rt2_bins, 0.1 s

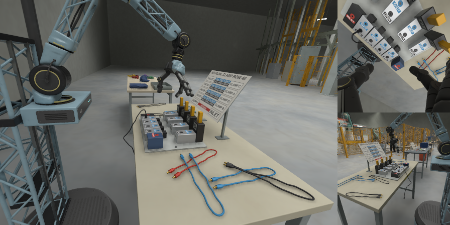R 628 -14 1135, -22 -13 -97, 71 -70 -7, 92, tips 0 -64 176, 30 125 157, 0 51 178, -30 124 157. Base. Camera 377 -852 1309, 27 91 -32, 96 -27 5

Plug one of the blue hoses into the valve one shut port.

0 132 107 127 133 124 140 133 128 130 128 128 128 128 128 125 124 128 128 128 128 128 128
